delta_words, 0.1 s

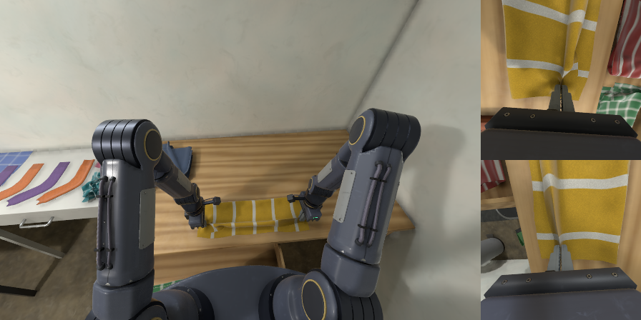R 265 774 335, -7 99 -7, -10 7 99, 2. L -154 774 309, 11 99 -6, 10 -7 -99, 2. Base. Head -6 49. Camera 1596, 0 76 65, 100 0 0

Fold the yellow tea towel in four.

R down 2 tipaway 0 close 1 L down 1 tipaway 1 close 2
